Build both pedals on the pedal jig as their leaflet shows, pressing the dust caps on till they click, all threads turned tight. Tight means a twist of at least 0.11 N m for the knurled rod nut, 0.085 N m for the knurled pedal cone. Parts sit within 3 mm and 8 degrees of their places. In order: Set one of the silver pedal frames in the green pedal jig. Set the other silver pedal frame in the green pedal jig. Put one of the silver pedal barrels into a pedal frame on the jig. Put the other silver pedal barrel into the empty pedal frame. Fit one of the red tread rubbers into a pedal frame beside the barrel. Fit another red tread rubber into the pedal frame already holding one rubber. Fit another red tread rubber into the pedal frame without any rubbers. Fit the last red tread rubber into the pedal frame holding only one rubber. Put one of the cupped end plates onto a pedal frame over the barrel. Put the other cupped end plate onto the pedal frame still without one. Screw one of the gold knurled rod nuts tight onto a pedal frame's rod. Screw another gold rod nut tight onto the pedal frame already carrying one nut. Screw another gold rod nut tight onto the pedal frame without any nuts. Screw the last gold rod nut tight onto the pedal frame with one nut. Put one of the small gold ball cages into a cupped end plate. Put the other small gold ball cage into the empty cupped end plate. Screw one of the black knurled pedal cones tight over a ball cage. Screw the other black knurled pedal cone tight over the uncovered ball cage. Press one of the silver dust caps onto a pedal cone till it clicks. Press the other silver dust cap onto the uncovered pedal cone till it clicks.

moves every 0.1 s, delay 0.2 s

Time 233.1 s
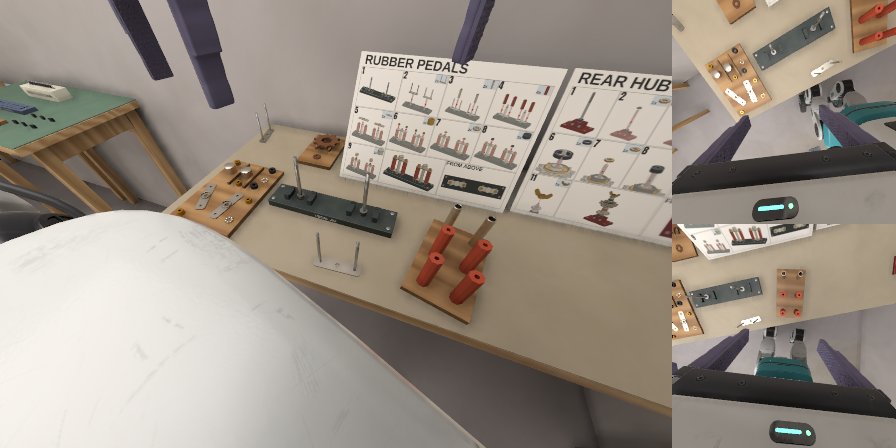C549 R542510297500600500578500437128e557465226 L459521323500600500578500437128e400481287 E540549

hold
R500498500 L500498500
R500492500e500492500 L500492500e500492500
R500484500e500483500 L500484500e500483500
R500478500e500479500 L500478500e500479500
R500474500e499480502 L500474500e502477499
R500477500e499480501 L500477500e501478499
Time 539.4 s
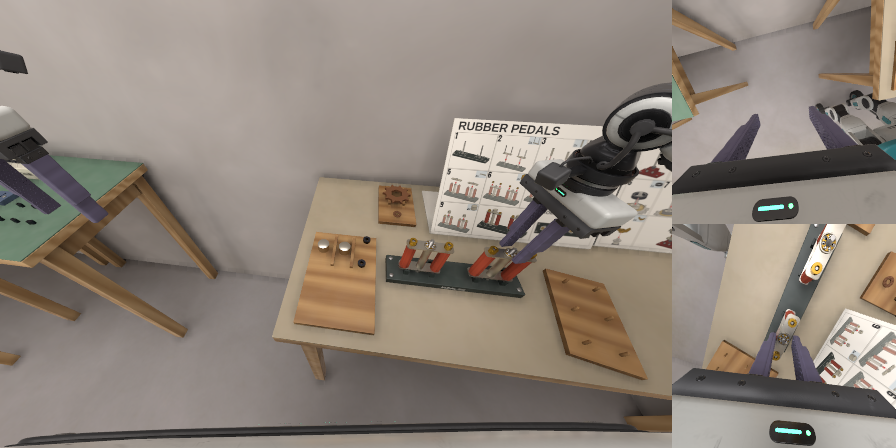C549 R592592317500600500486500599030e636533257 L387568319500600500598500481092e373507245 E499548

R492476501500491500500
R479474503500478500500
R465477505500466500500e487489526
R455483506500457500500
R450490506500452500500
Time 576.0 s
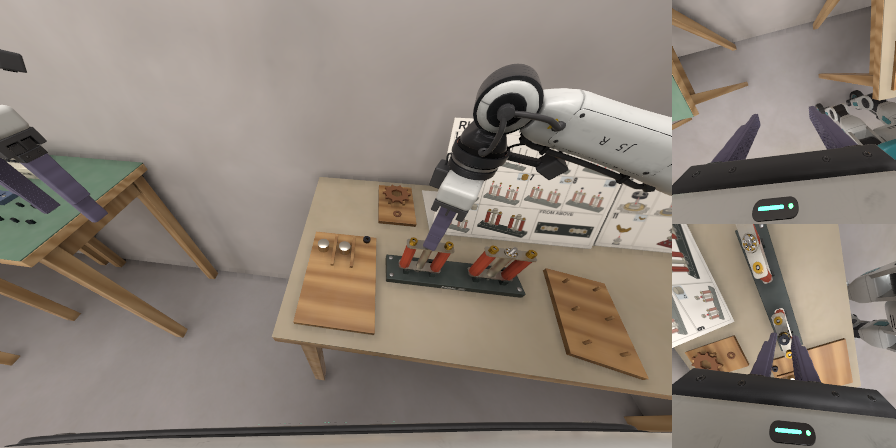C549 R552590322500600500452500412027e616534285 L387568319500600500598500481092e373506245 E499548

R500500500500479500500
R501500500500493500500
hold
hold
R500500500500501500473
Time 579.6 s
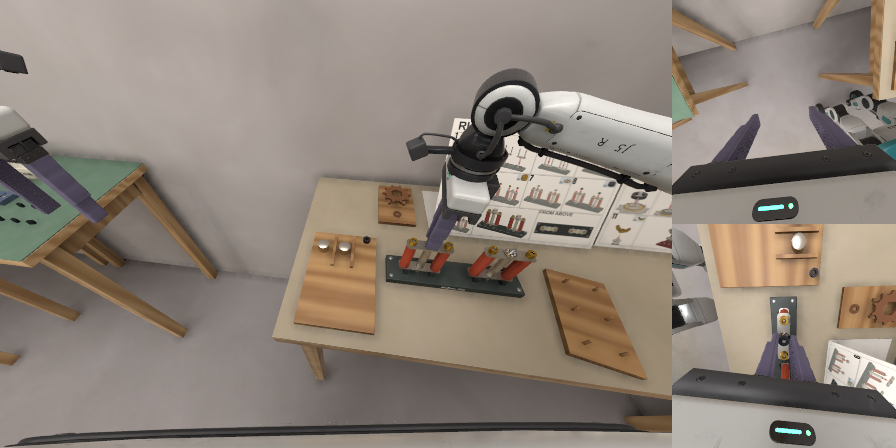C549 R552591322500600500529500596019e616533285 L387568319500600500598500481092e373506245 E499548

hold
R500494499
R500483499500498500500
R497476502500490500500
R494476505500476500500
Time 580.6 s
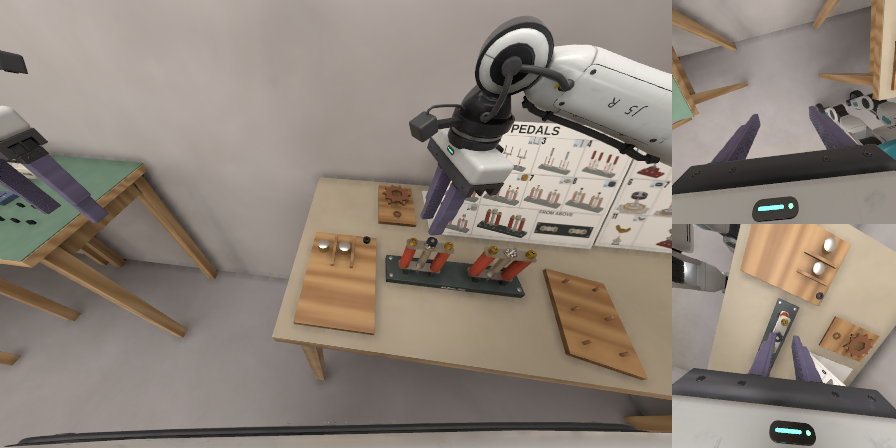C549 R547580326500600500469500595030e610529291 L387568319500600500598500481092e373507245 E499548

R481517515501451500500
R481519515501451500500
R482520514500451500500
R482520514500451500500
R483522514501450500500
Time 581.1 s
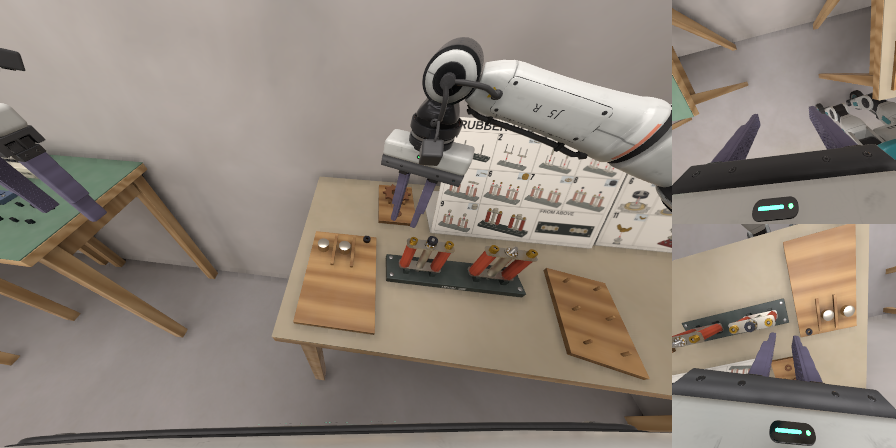C549 R537587333500600500408500539030e601531296 L387567319500600500598500481092e373506245 E499548

R483523513501450501500
R484523513500451501500
R485522512500454500500
R487521510501459500500
R490519508501471500500
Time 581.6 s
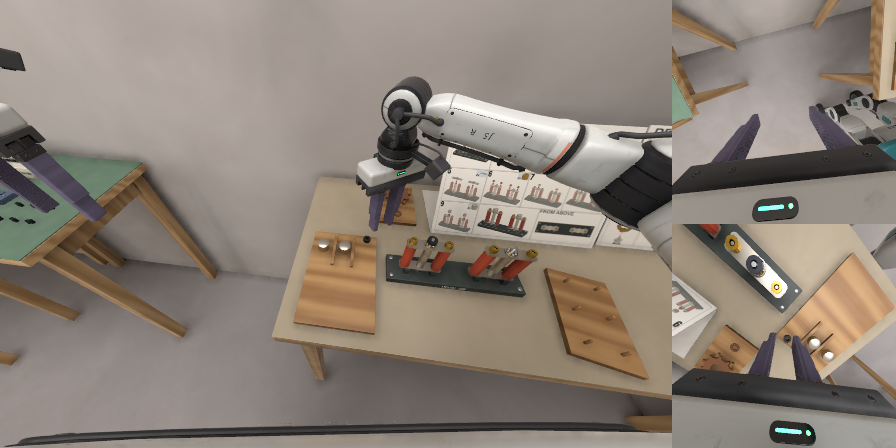C549 R527600341500600499420500440030e588538301 L387567319500600500598500481092e373506245 E499548

R494517505501486500500
R497513502500495501500
R500506501
R500502500
hold
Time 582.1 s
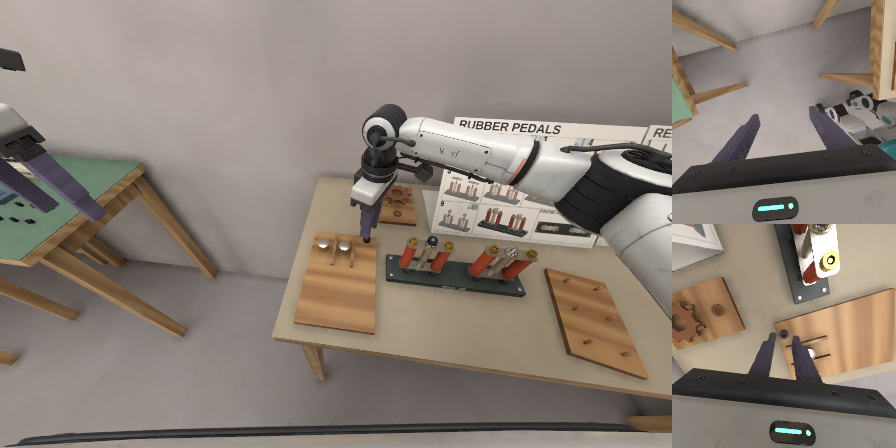C549 R523609344500600500447500415030e585541302 L387567319500600500598500481092e373506245 E499548

hold
hold
R500504500500493500500
R499508500500487500500
R499513500500490500500
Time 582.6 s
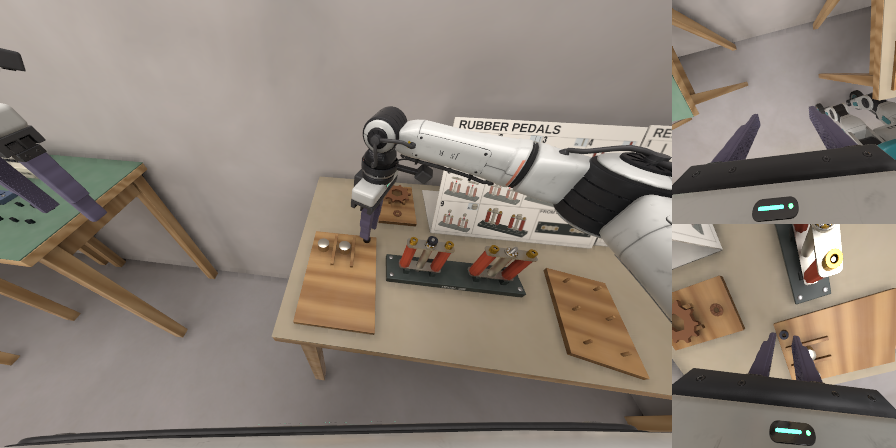C549 R523610344500600500448500415030e585541302 L387567319500600500598500481092e373506245 E499548

R500516500
R500514500
R500508500
R500504500
hold
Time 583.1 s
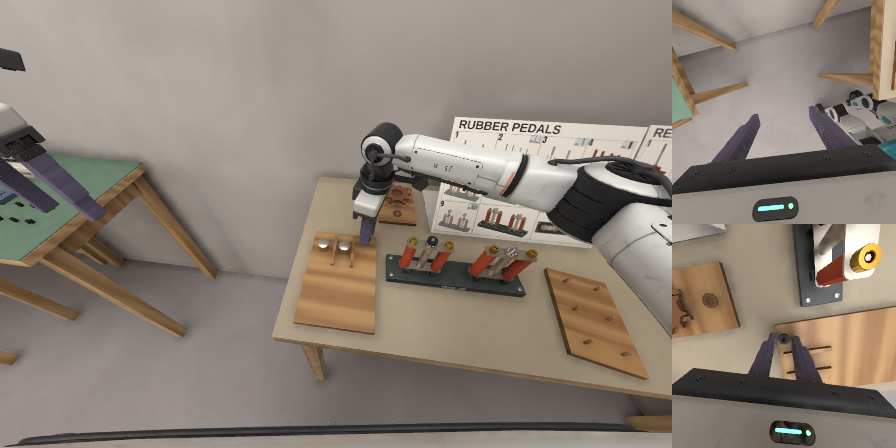C549 R523617344500600500458500409030e584544302 L387567319500600500598500481092e373506245 E499548

hold
hold
R500500500500500500470
hold
hold
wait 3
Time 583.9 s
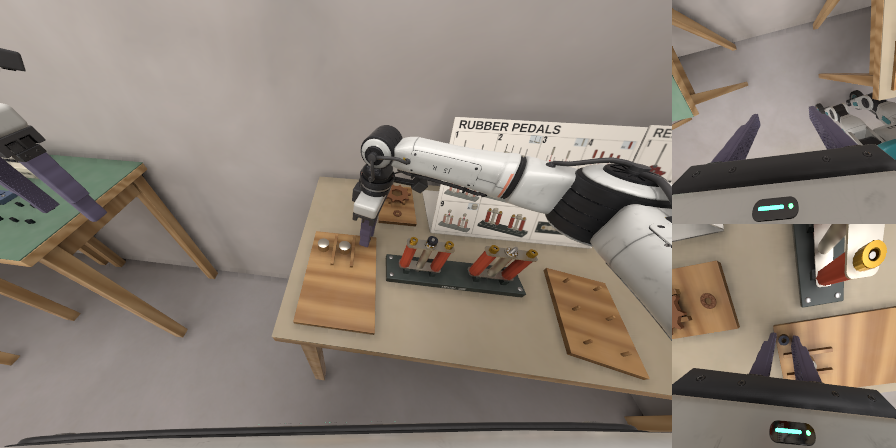C549 R523617344500600500458500409019e584545302 L387567319500600500598500481092e373506245 E499548

R501494500
R501484500500498500500
R510474499500489500500
R526468497500474500500
R541466495500462500500
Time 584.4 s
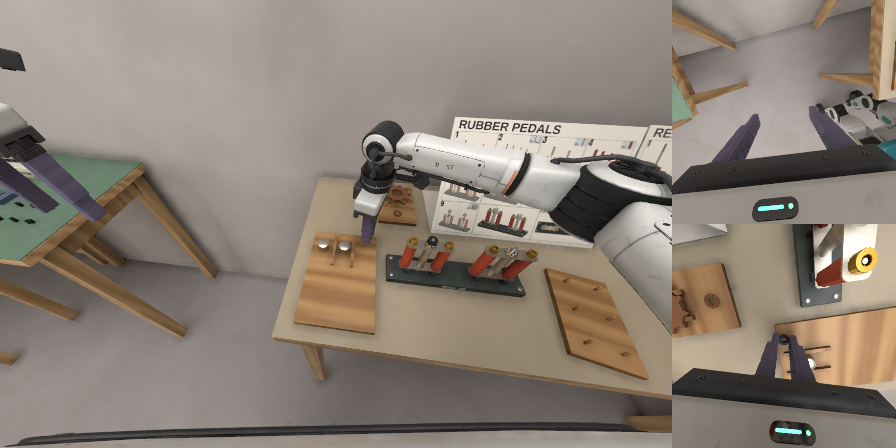C549 R523614344500600500459500409019e585543302 L387567319500600500598500481092e373506245 E499548

R550469491499455499500
R554472488499452499500
R556475485499451499500
R556478481499451500500
R555480478499451499500
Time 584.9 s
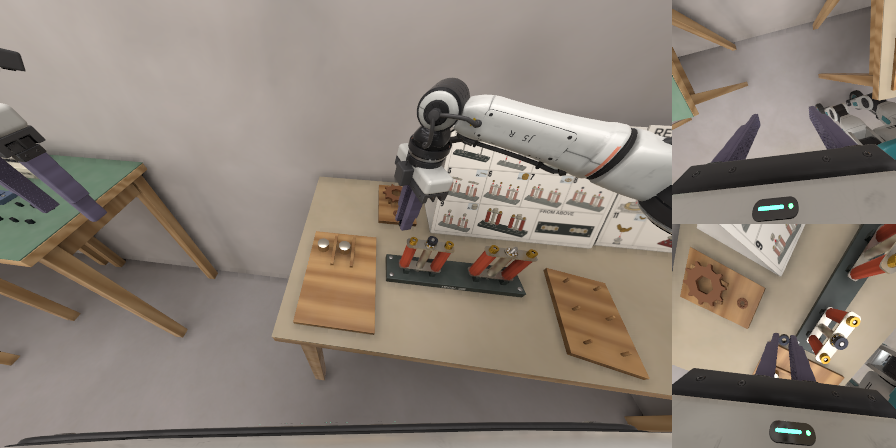C549 R545597341500600501530501405019e605535294 L387567319500600500598500481092e373506245 E499548

R554481475499451499500
R553483471499451499500e534492458
R549486469499452499500
R543488470499453499500
R533494476499462499500
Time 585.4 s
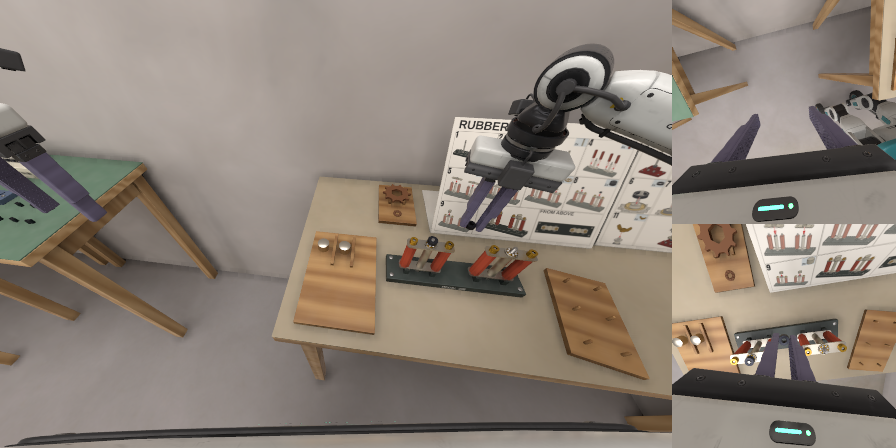C549 R576585328500600501595501469019e627531273 L387568319500600500598500481092e373506245 E499548

R520501485499478500500
R510505492499490500500
R503505497
R500504500
hold
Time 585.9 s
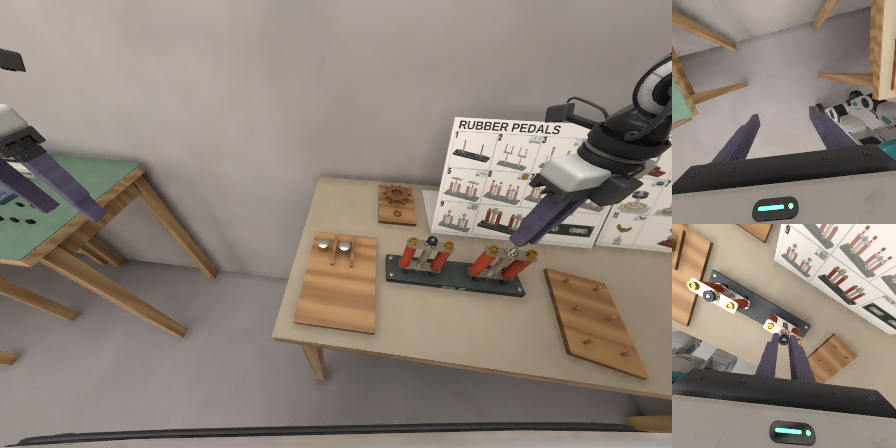C549 R592583317500600500597500525019e635531258 L387568319500600500598500481092e373506245 E499548

hold
hold
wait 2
R500502500500495500500
R501504500500489500500
R501506500500487499500
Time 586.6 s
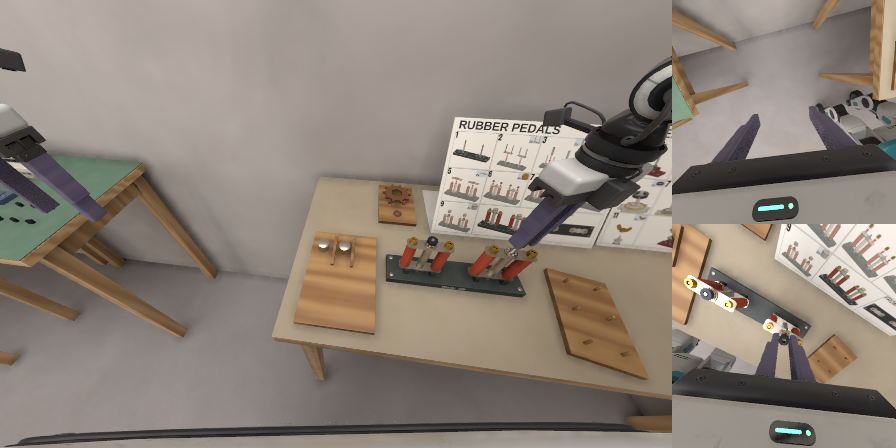C549 R592584317500600500596500526019e635531258 L387568319500600500598500481092e373506245 E499548

R501507500500488499500
R500507499500493500500
R500505499
R500506500
R500506500
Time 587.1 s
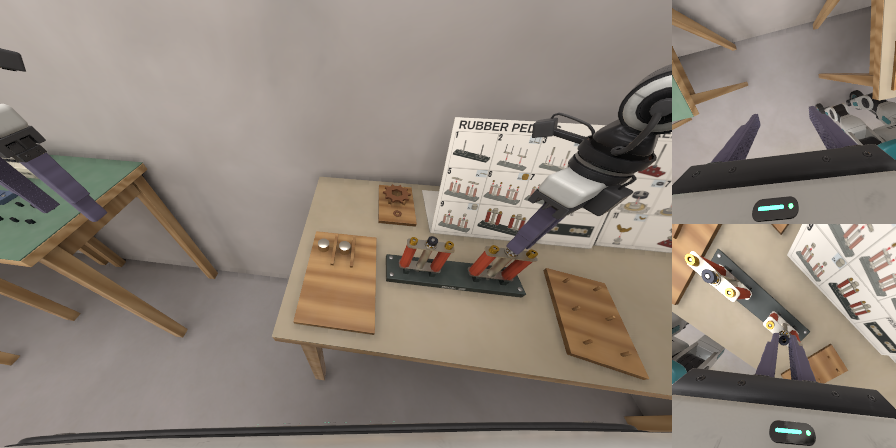C549 R592588317500600500590500544019e636532257 L387568319500600500598500481092e373506245 E499548

hold
R500503500500499500500
hold
R500503500500500500500
R500503500500503500500
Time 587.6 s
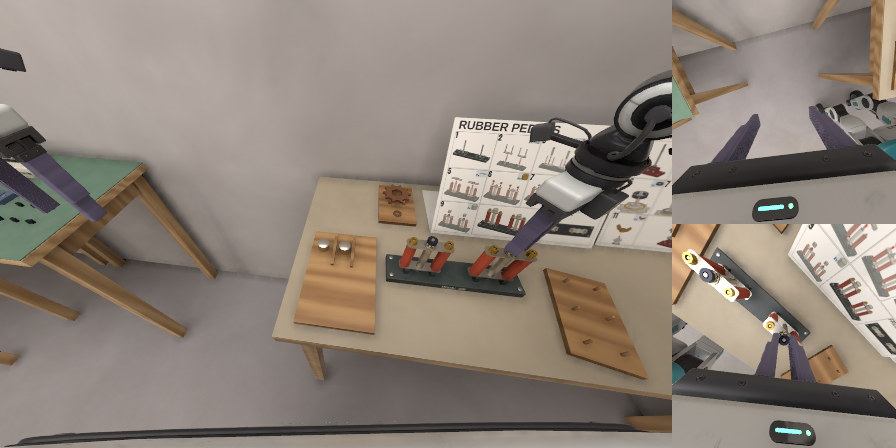C549 R592589317500600500590500544019e636533257 L387568319500600500598500481092e373506245 E499548

R500503500500517500500
R500503500500534500500
R500503500499546500500
R500503500499554500500
R500503500500557500500e500497499 Le500500500
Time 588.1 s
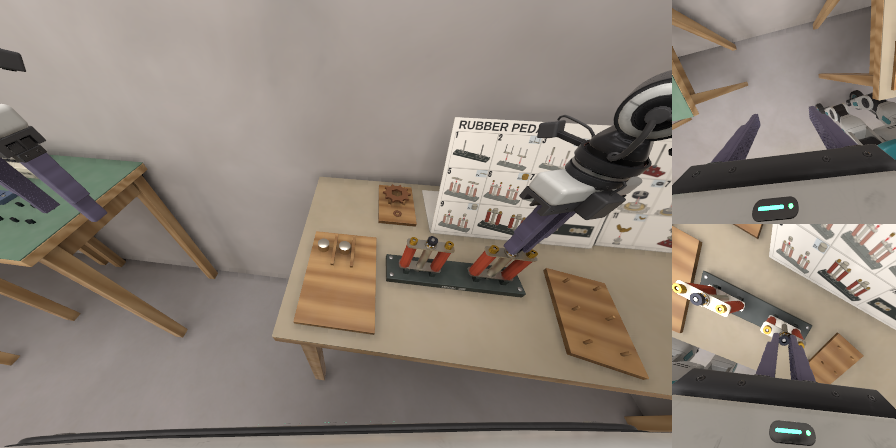C549 R592589317501600501599499510018e636533257 L387568319500600500598500481092e373506245 E499548

R500503500500558500500
R500503500500558501500
R500503501500557500500
R500503501500557500500
R500503501500558500500
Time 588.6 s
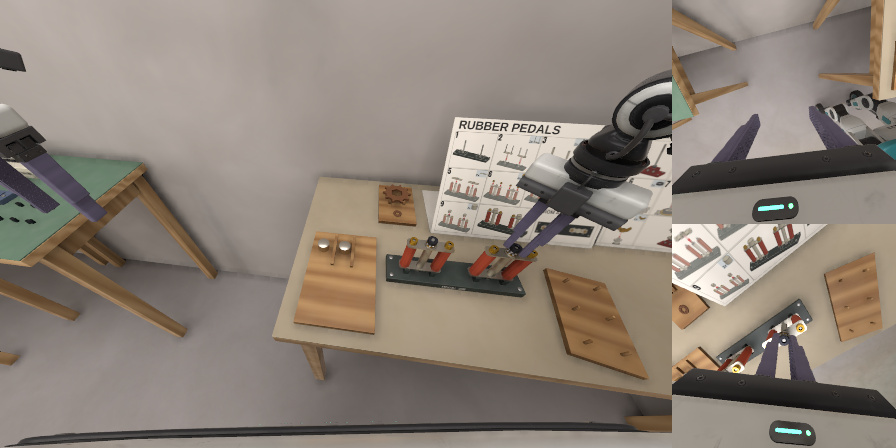C549 R592589317500600500556500417018e636532257 L387568319500600500598500481092e373506245 E499548

R500503501500558500500
R501503501500558500500e501497498 Le500500500
R501503501501558500500
R501503501501558500500
R501503501500558500500
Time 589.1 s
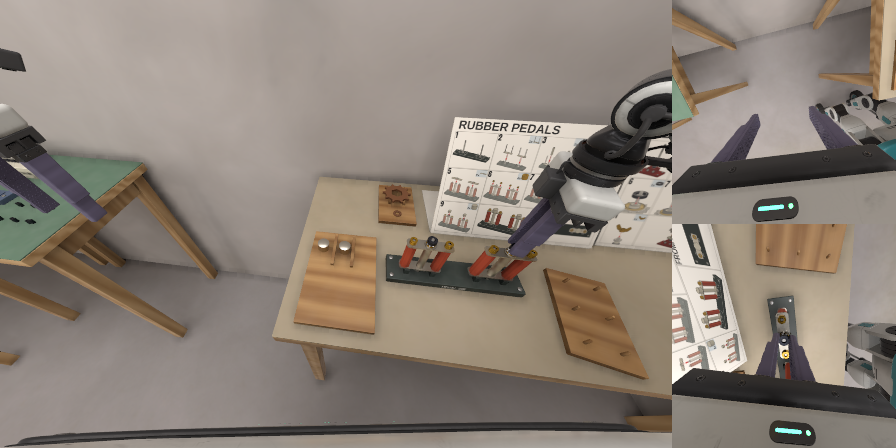C549 R592589317500600499452500412018e636532258 L387568319500600500598500481092e373506246 E499548

R501503501500558500500
R501503501500558500500
R501503501500558500500
R501503500500558500500e501498498
R501503500500558500500 Le499503500
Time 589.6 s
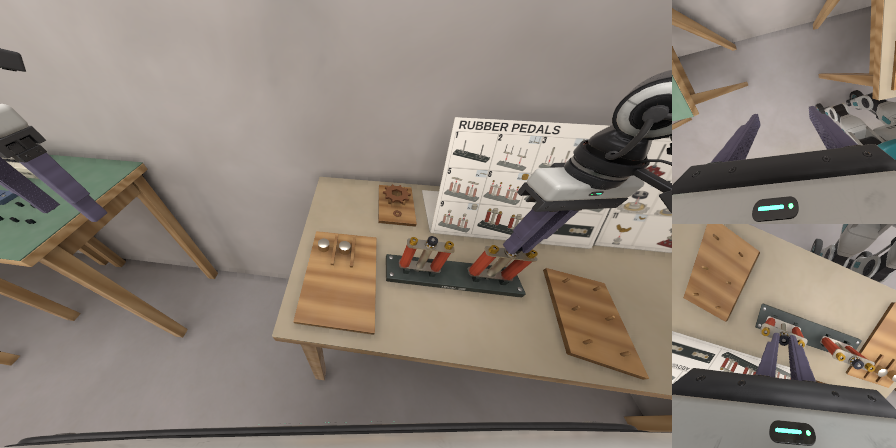C549 R592589317500600500400500503018e636532258 L387568319500600500598500481092e373506246 E499548

R501503500500558500500e500499498
R501502500500557500500
R501502500500557500500
R501502500500558500500
R501502500500558500500
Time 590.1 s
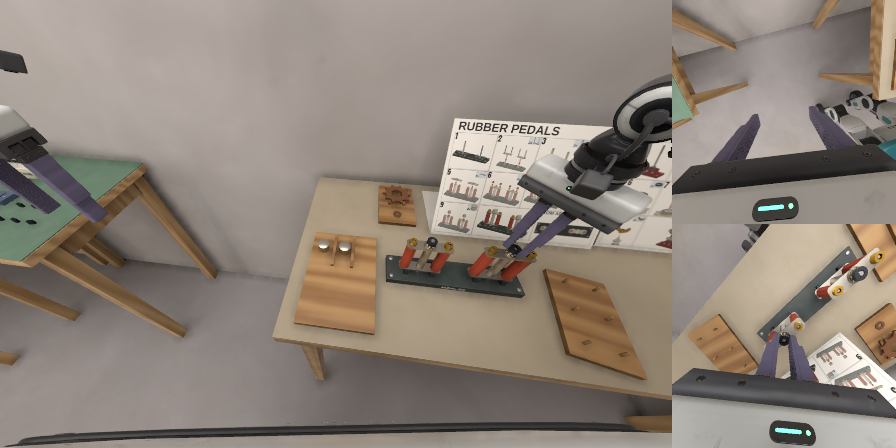C549 R592590317500600501467499594018e636533257 L387568319500600500598500481092e373507246 E499548

R501503500500557500500
R501502500500551500500
R501502500499541500500e500497501 Le501500500
R501502500499524500500
hold
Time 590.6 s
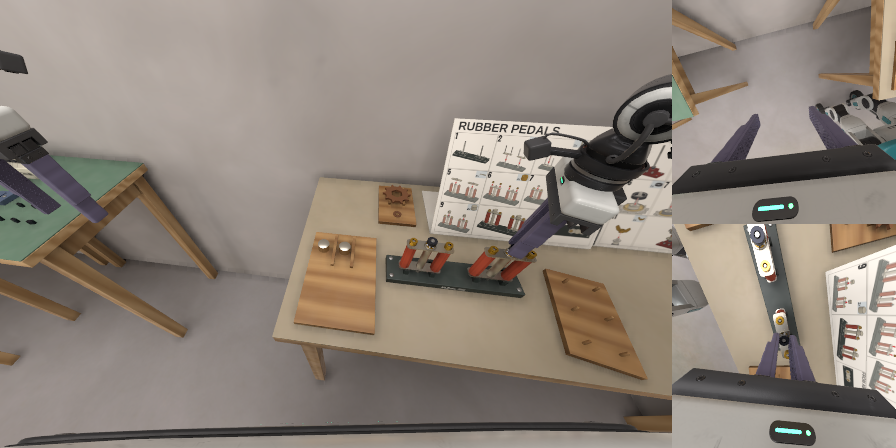C549 R592589317500600500560500580018e636532257 L387568319500600500598500481092e373507245 E499548

hold
hold
R501501500500500499510
R501500500500500499509
hold
R500499500500498500500
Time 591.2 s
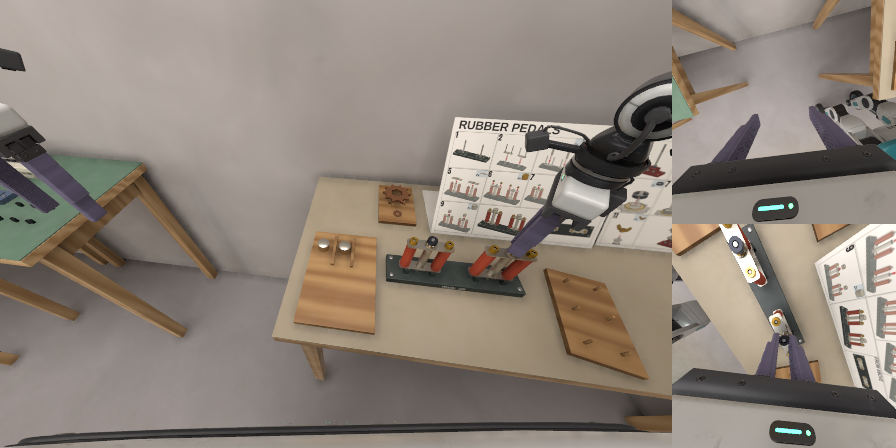C549 R592589317500600500565500576018e636532257 L387568319500600500598500481092e373507245 E499548

R499499500500484500500
R499499500500469500500
R500500500500457500500
R500500501500450500500
R500500501500447500500
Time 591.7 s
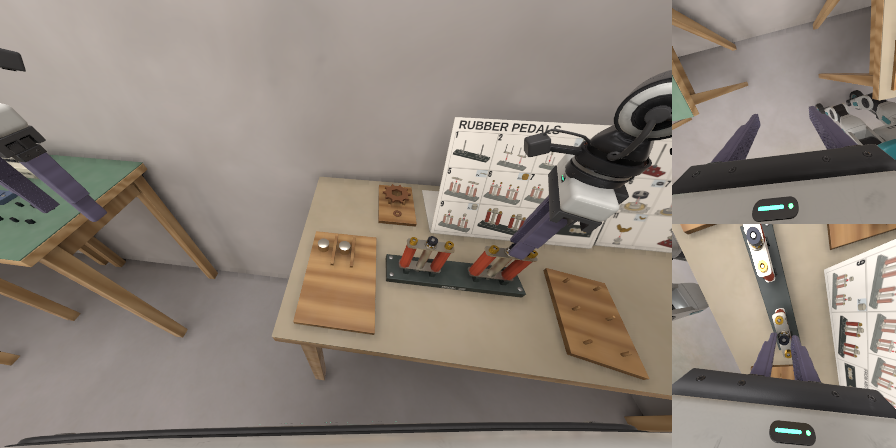C549 R592589317500600500537499593027e636532257 L387568319500600500598500481092e373506245 E499548

R500500500500446500500
R500500500500446500500e500498499
R500499500500447500500
R500499500500447500500
R500500500500446500500
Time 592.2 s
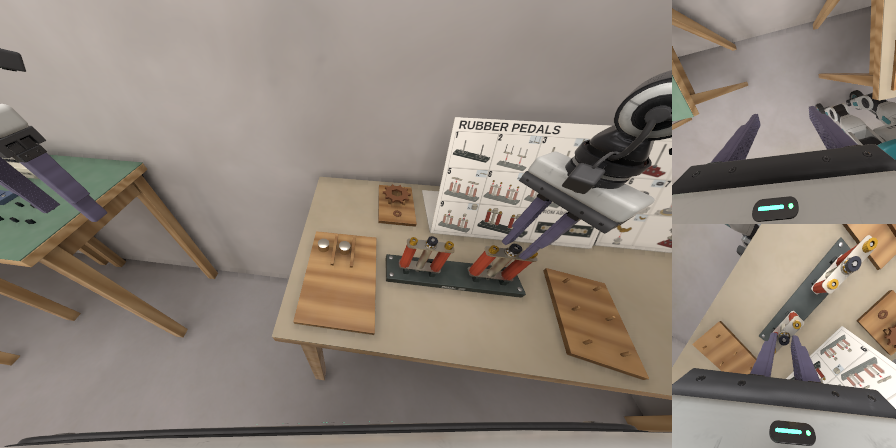C549 R592589317500600500448500586027e636532257 L387568319500600500598500481092e373507245 E499548

R500500500500446500500
R500500500500447500500
R500500500500447500500
R500500500500446500500e500497500 Le501500500
R500500500500446500500
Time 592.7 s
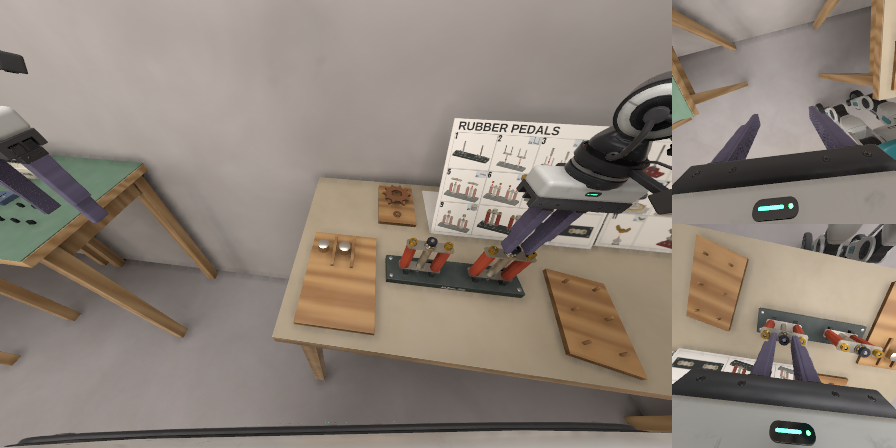C549 R592589317500600500400500500027e636533257 L387568319500600500598500481092e373507245 E499548

R500500500500447500500
R500500500500447500500
R500500500500446500500
R500500500500446500500
R500500500500447500500
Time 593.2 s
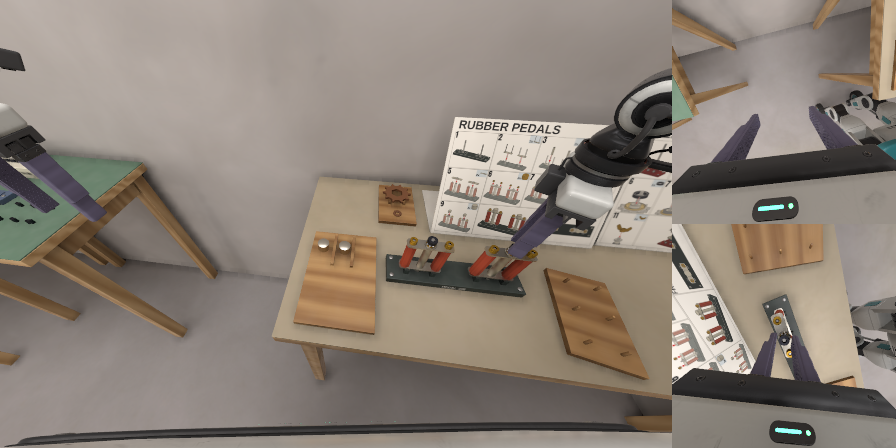C549 R592588317500600500458500409027e636532257 L387567319500600500598500481092e373506245 E499548

R500500500500447500500e499498500
R500501500500446500500 Le499503500
R501501500500446500500
R501500500500447499500e499499500
R500499500500447499500
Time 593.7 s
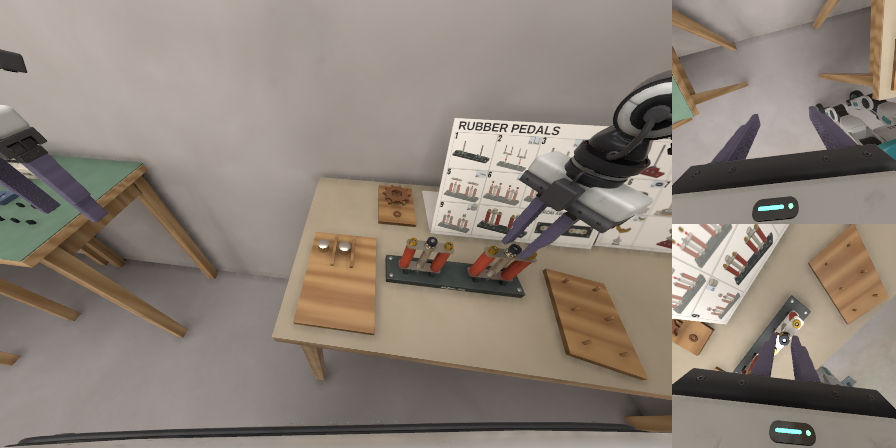C549 R592589317500600500548500412027e636533257 L387568319500600500598500481092e373507245 E499548

R500500500500446500500
R500501500499446500500
R500500500500448500500
R500500500500454500500
R500500500500462500500
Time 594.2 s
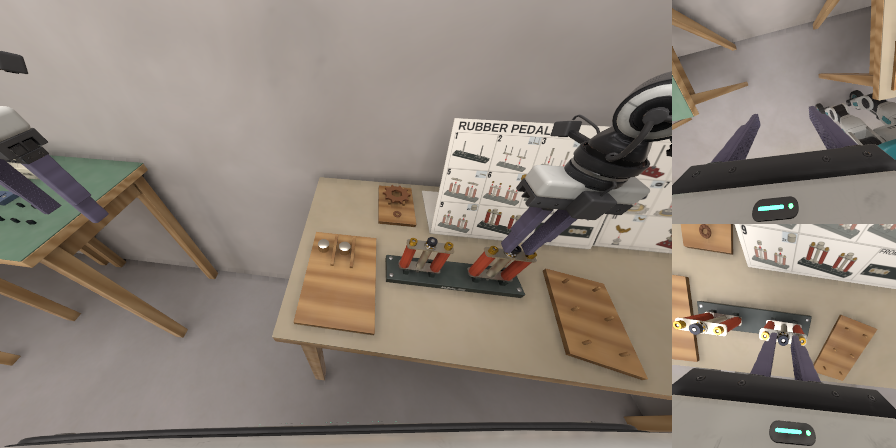C549 R592589317500600500600500497027e636533257 L387568319500600500598500481092e373507245 E499548

R500500500500478500500
R500500500500493500500
hold
hold
R500500500500500500473
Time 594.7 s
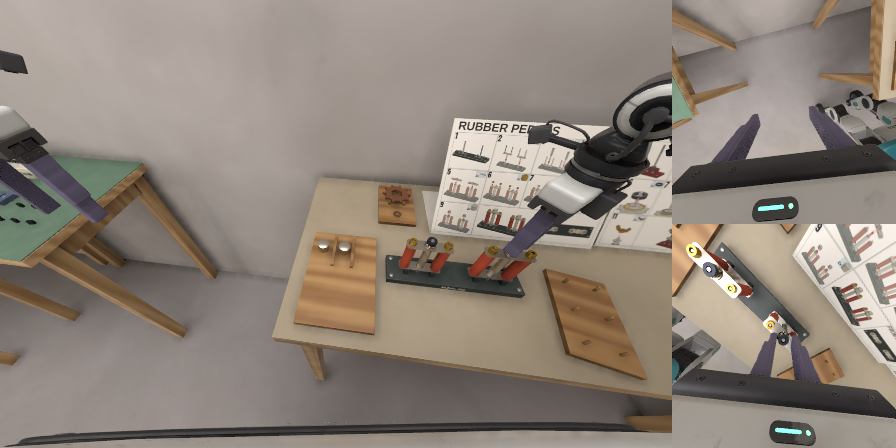C549 R592589317500600500586500550027e636534257 L387568319500600500598500481092e373507245 E499548

hold
hold
hold
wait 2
R501500501500509499500e500496500 Le501500500
R501501501500524499500
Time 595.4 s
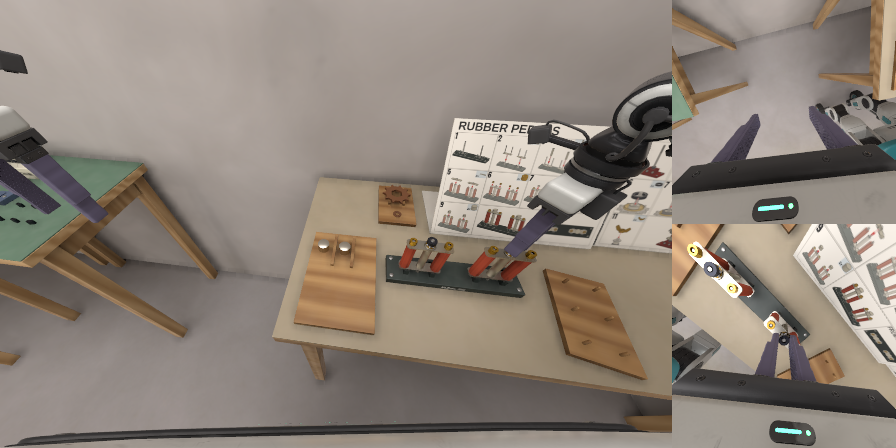C549 R592589317500600500586500551019e636534257 L387568319500600500598500481092e373507245 E499548

R501501501500538500500
R501502501501548500500
R501503501500553499500
R501503501500554500500
R501503500500554500500
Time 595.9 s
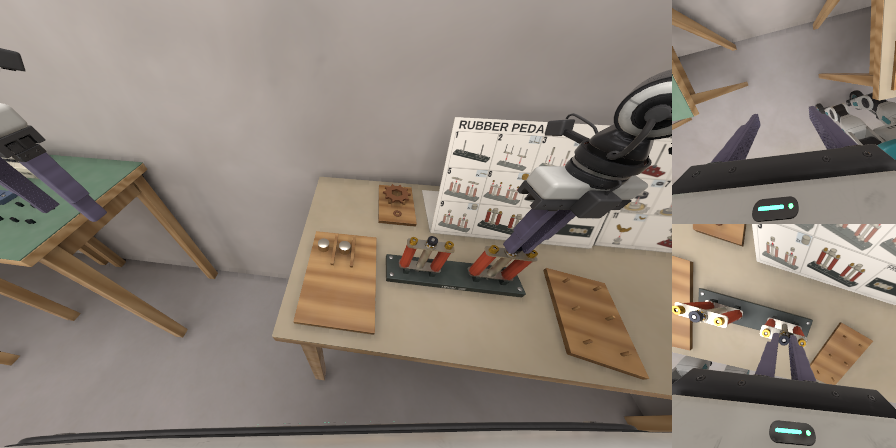C549 R592589317500600500599500490019e636532257 L387568319500600500598500481092e373506245 E499548

R501503500500555500500
R501503500500555500500e501498500
R501503500500554500500
R501503500500554500500
R501503500500554500500
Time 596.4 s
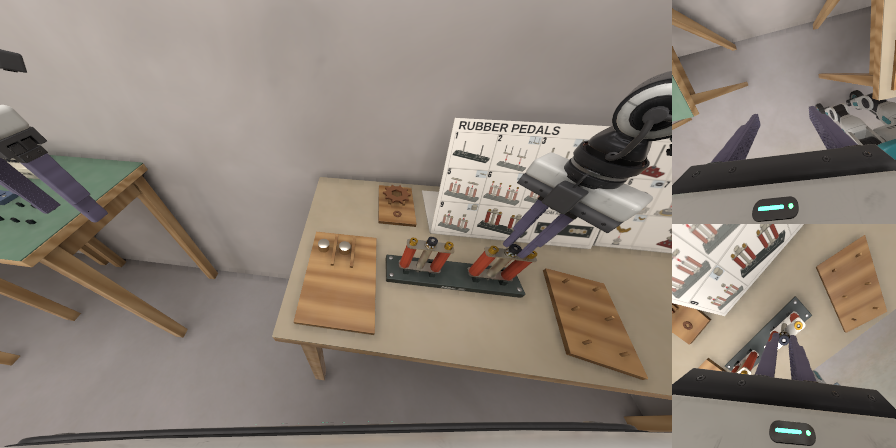C549 R592590317500600500532500405019e636533257 L387568319500600500598500481092e373507245 E499548

R501503500500554500500
R501503500500554500500
R501503500499555500500e500497500 Le501500500
R501503500499555500500
R501503500500554500500
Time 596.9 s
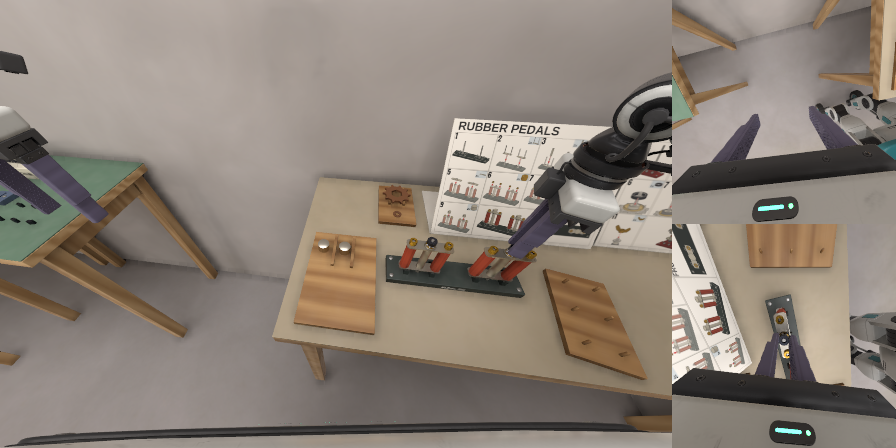C549 R592589317499600500444500417019e636533257 L387568319500600500598500481092e373507245 E499548

R501503500500554500500
R501503500500554500500
R501503500499554500500
R501503500499554500500
R500503500500554499500e500498500
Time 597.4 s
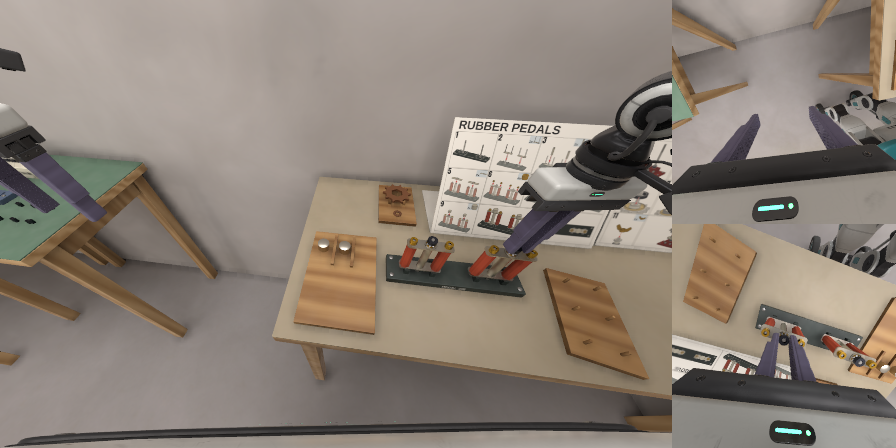C549 R592589317499600501400499506019e636532257 L387568319500600500598500481092e373506245 E499548

R500503500500554499500 Le499503501
R500503500500554500500
R501503500500554500500e500499500 Le500502500
R500503500500554500500
R500503500500554500500
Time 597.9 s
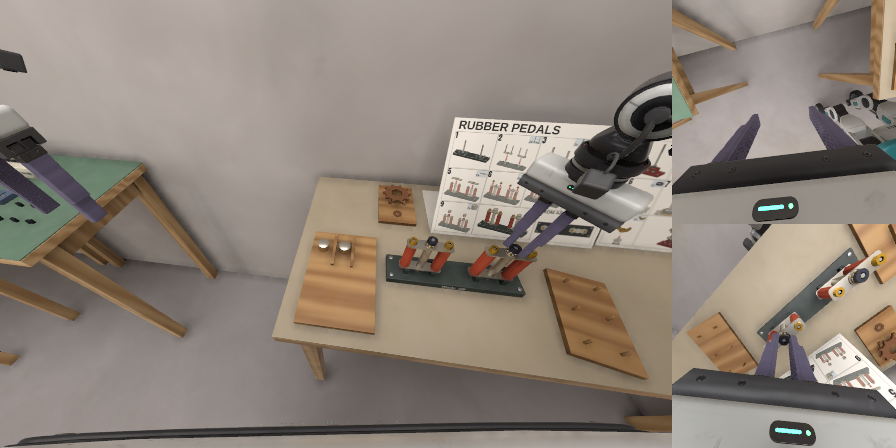C549 R592589317500600501454499589019e636533257 L387568319500600500598500481092e373507246 E499548

R500503500500554500500
R500503500500551501500
R500503500500544501500
R500503501500530500500
R501503501499514500500
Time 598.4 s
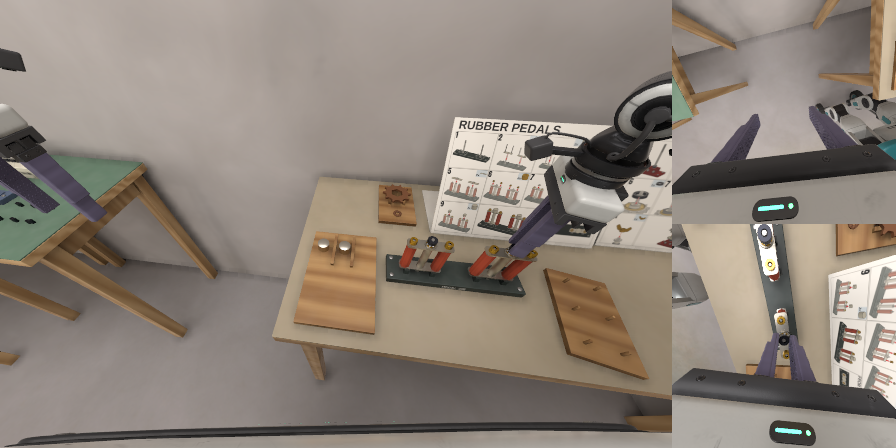C549 R592589317500600501550499587019e636532257 L387568319500600500598500481092e373507245 E499548

hold
hold
R500501500500500499510
R500500500500500499508
hold
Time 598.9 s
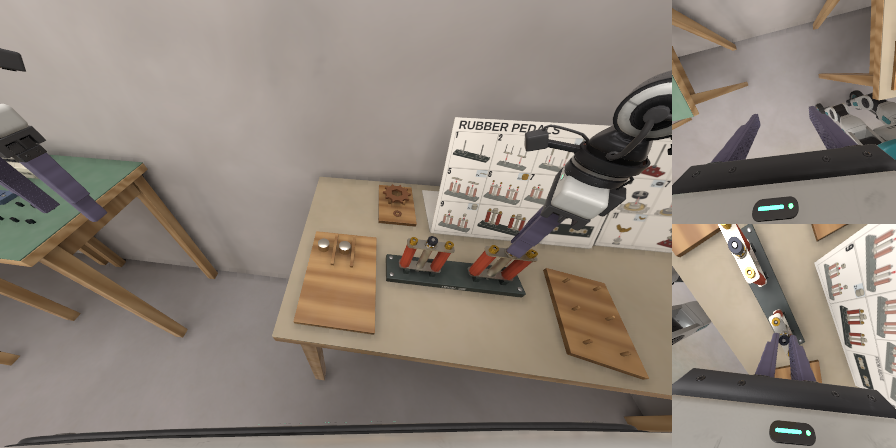C549 R592589317500600500566500575019e636532257 L387568319500600500598500481092e373507245 E499548

R500499501501497500500
R500499500500484500500
R500500500500469500500e500497498
R500501500500457500500
R500500500500449500500
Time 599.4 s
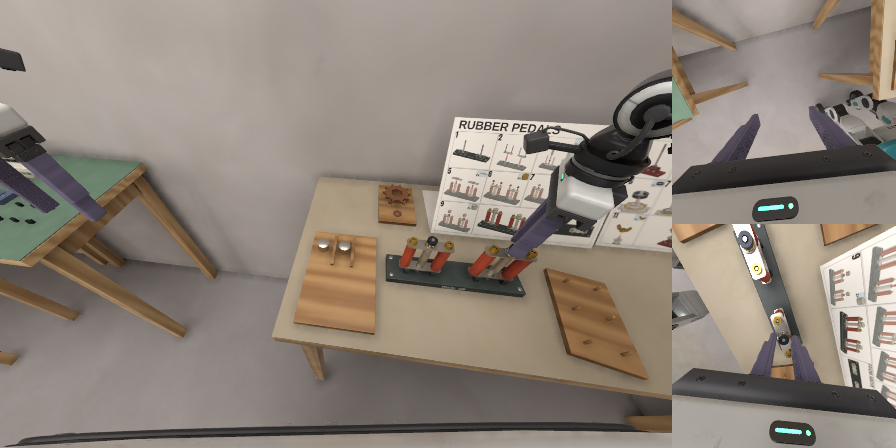C549 R592589317501600500552500586027e636532257 L387568319500600500598500481092e373507245 E499548

R500500500500446500500
R500500500500446500500
R500500500500447500500
R500500500500447500500
R500500500500446500500e500497500 Le501500500
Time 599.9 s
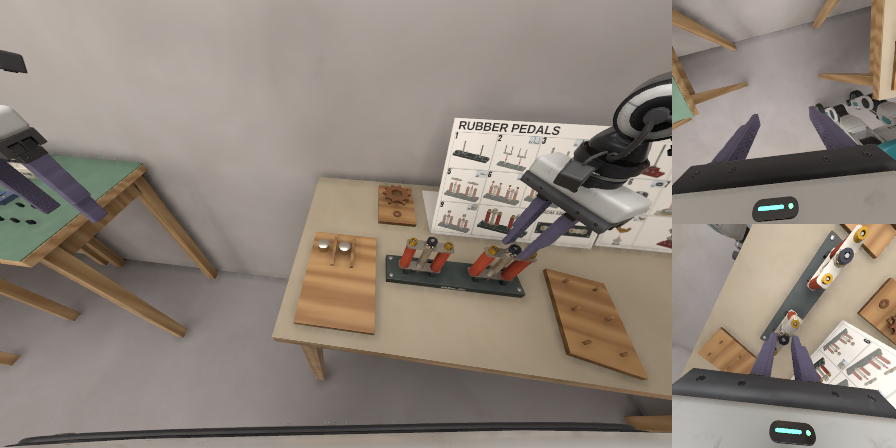C549 R592589317500600500449500586027e636533257 L387568319500600500598500481092e373507245 E499548

R500500500500446500500
R500500500500447500500
R500500500500447500500
R500500500500446500500
R500500500500446500500
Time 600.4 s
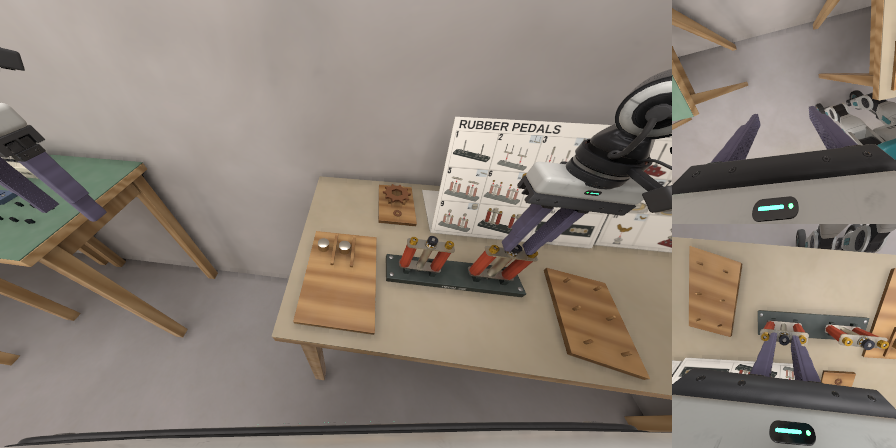C549 R592589317500600500401500510027e636532257 L387567319500600500598500481092e373506245 E499548

R500500500500446500500
R500500500500447500500e499499500
R500500500500447500500
R500500500500446500500
R500501500500446500500
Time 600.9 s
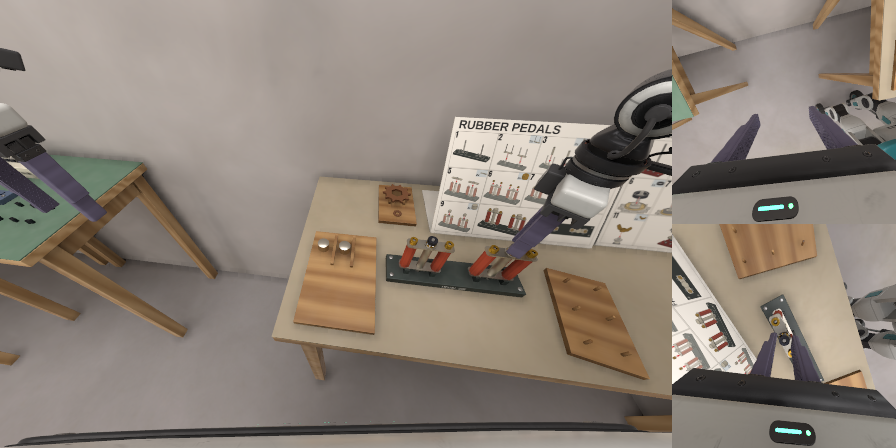C549 R592589317500600500440500420027e636532257 L387567319500600500598500481092e373506245 E499548

R500500500500446500500e499499500
R500500500500447500500
R500500500500447500500
R500501500500446499500
R500500500500446499500
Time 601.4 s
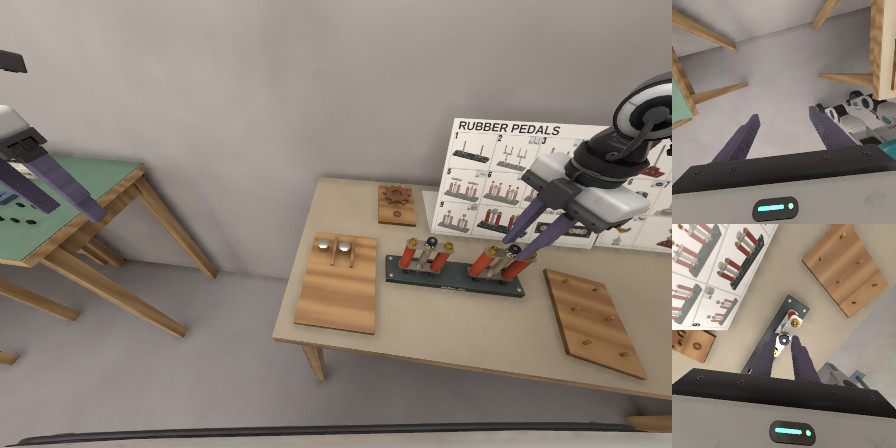C549 R592589317500600500539500408027e636533257 L387568319500600500598500481092e373506245 E499548

R500500500499447500500e500497500 Le501500500
R500500500499447500500
R501499500500446500500
R500500500500447500500
R500500500500453500500
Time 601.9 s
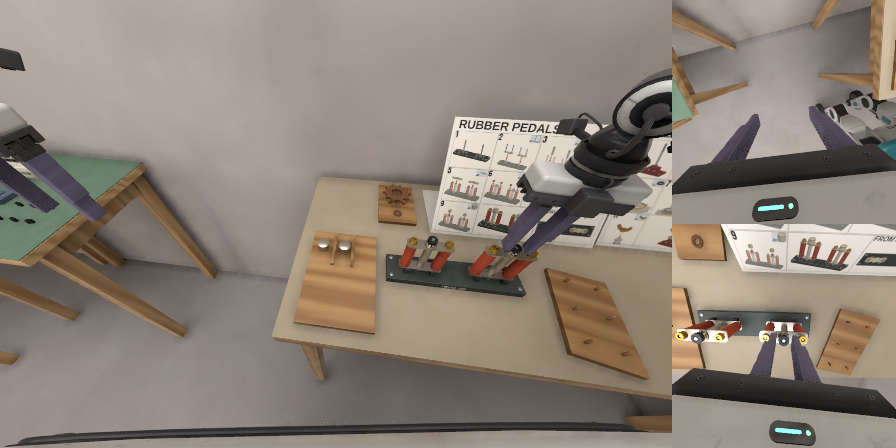C549 R592588317500600500599500486027e635532258 L387567319500600500598500481092e373506245 E499548

R500500500500462500500
R500500500500478500500
hold
hold
hold
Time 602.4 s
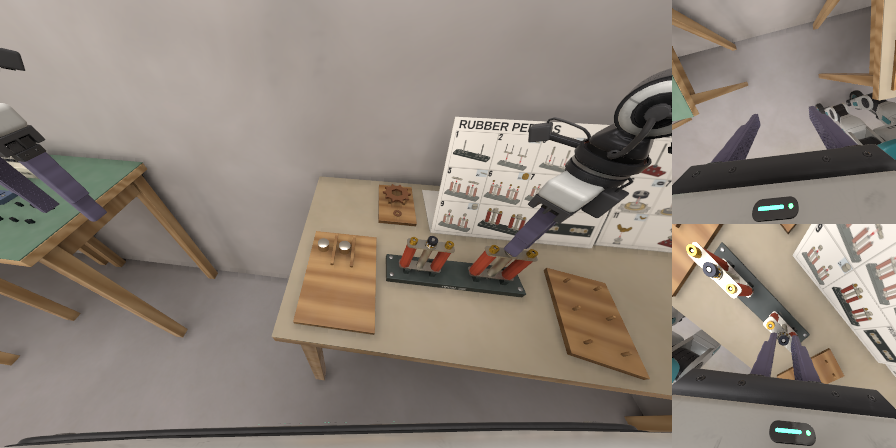C549 R592589317500600500586500551027e635533257 L387567319500600500598500481092e373506245 E499548

R500500500500500500473
hold
hold
hold
hold
hold
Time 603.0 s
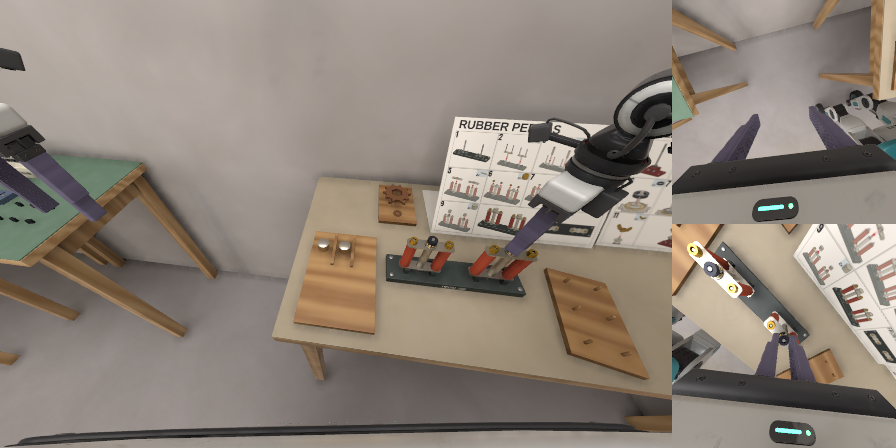C549 R592589317500600500586500551019e636533257 L387567319500600500598500481092e373506245 E499548

R501501500500509500500
R501501500500524500500
R501502500500538500500
R501502500500548499500e500498501
R501503500500552499500 Le499503501
R501503500500553500500
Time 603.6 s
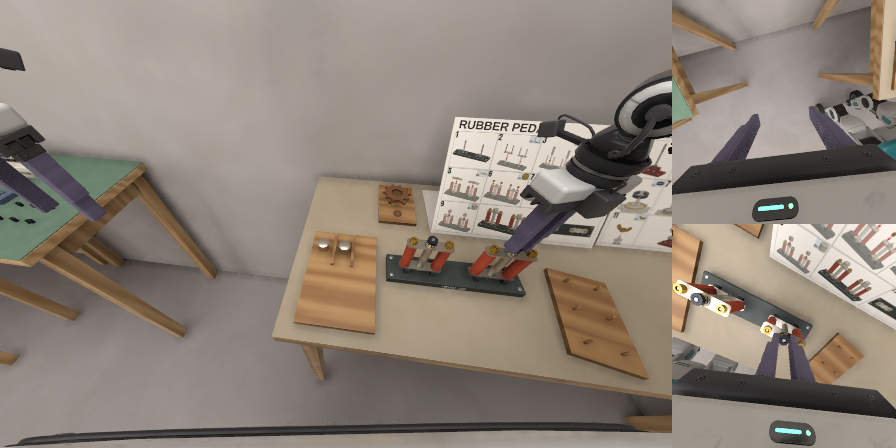C549 R592589317500600500600500510018e636533257 L387567319500600500598500481092e373506245 E499548

R501503500500554500500e501499499
R501503500500554500500
R501503500500554500500
R501503500500554500500
R501503500500553500500
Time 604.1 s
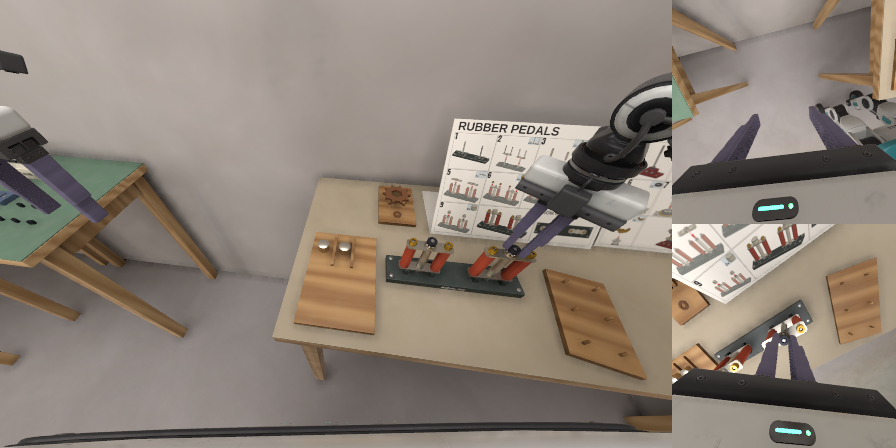C549 R592590317500600500560500420018e636533257 L387568319500600500598500481092e373507246 E499548

R501503500500553500500
R501503500500554500500e500497499 Le501500500
R500503500500554500500
R501503500500554500500
R500503500500554500500
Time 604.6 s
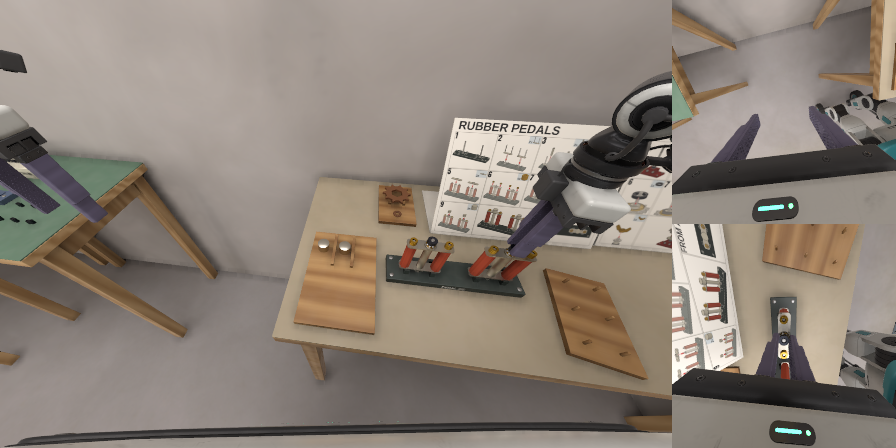C549 R592589317500600500452500412018e636532257 L387568319500600500598500481092e373506245 E499548

R500503500500554500500
R501503500500553500500
R501503500500553500500
R501503500500554500500
R501503500500554500500e500497500 Le500500499
